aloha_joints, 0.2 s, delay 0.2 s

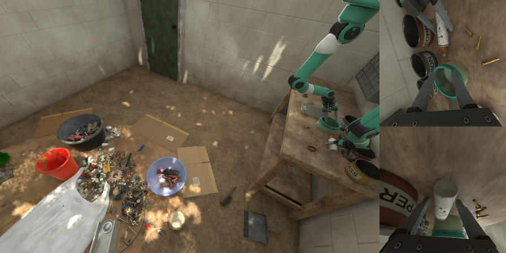R joints 4 -11 68 42 -42 -78, 255 -110 900, 40 42 -82, -72 70 0, 68. L joints -21 -18 105 14 -50 63, 281 42 1022, 49 -39 -78, -56 54 -63, 42. Torso joints 561. Base. Camera -983 -438 1716, 21 64 -74, 97 -24 7
[-0.374, -0.310, 1.824, 0.243, -0.868, 1.108, 0.52, 0.075, -0.185, 1.193, 0.735, -0.726, -1.369, 0.85, 0.561, 0.000, 0.000, 0.000]

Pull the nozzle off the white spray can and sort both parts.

[-0.374, -0.310, 1.822, 0.243, -0.867, 1.108, 0.52, 0.075, -0.184, 1.192, 0.735, -0.725, -1.369, 0.35, 0.560, 0.000, 0.000, 0.000]
